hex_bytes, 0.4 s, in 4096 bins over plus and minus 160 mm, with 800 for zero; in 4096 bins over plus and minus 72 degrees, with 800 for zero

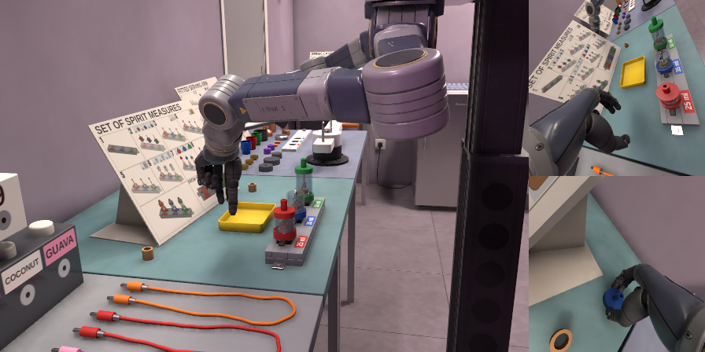R -237 428 1498, 0 100 0, -98 0 -19, 36, tips 15 21 124, 24 71 125, 6 72 125, -10 40 62, -21 40 56. L -80 313 893, 0 100 0, 27 0 -96, 52, tips 15 -13 124, 23 -80 125, 6 -80 125, -10 -41 66, -22 -39 59. Base. Camera 447, -1 28 96, 100 4 0

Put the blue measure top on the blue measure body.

8007FD6F7800800800C8C8008008008008008008008008008018017ED7FB7FD7EB80080080080080080075B800800800800800800800800800800800800800800800800800800
